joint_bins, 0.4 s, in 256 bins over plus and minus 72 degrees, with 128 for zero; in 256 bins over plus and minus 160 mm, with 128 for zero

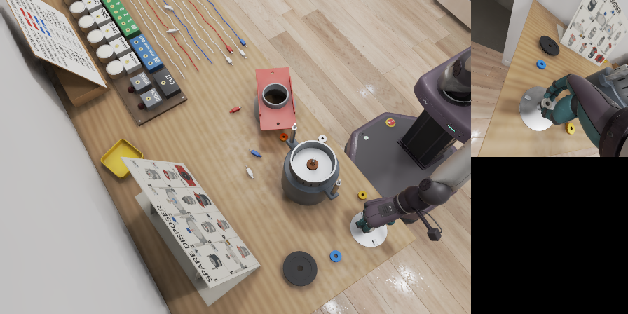R joints -55 41 -34 99 -17 23 66, 568 201 39, -1 0 -100, 94 -34 -1, 20, tips 15 29 124, 24 63 125, 7 64 126, -10 43 56, -22 42 51. Torso joints 595. Base. Camera 1023 260 1207, -18 -37 -91, -85 53 -5

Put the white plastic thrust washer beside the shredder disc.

128 128 128 128 128 128 128 14 128 126 128 128 128 128 128 129 128 128 128 128 128 128 128 128 128 128 128
